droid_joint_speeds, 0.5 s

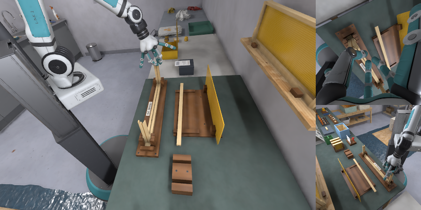R joints 22 4 128 -19 32 121, 475 -209 1066, 22 -27 -94, -63 -77 8, 16, tips 0 -16 146, 112 -36 130, 10 13 146, -9 12 146, -109 -35 132. Torso joints 728. Base. Camera 4 -782 1445, 42 58 -69, 72 -68 -13

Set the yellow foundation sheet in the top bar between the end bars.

[0.37, 0.32, -0.44, 0.36, 0.21, -1.34, 0.89, 0.000, -0.004, 0.003, 0.000, 0.000, 0.000, 0.002, 0.003, 0.004, -0.004, 0.004, 0.003, 0.001, 0.001, 0.001, 0.000, 0.000, 0.000, 0.000]
